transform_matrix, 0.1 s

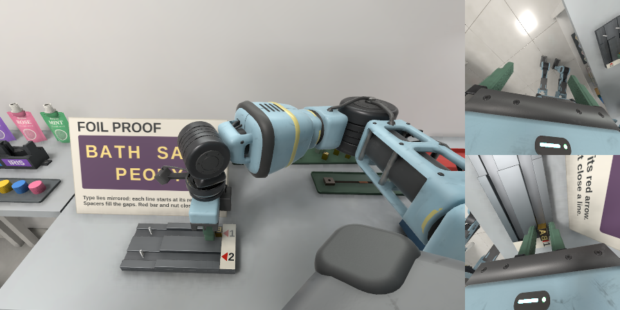R 439 -193 842, 0 1 -100, 75 -67 -1, 26. L 380 209 1106, -1 0 -100, 0 -100 0, 110. Base. Head -40 38. Camera 204 -56 1248, 60 -51 -61, -64 -76 0
right matrix: 0.665 0.747 -0.002 0.439 0.747 -0.665 0.010 -0.193 0.006 -0.008 -1.000 0.842; gripper: 0.026
left matrix: 1.000 0.001 -0.007 0.380 0.001 -1.000 0.001 0.209 -0.007 -0.001 -1.000 1.106; gripper: 0.110
base: 0.000 0.000 0.000
head: -0.701 0.660

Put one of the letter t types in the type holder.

right matrix: 0.678 0.735 -0.002 0.432 0.735 -0.678 0.010 -0.199 0.006 -0.008 -1.000 0.859
head: -0.699 0.659
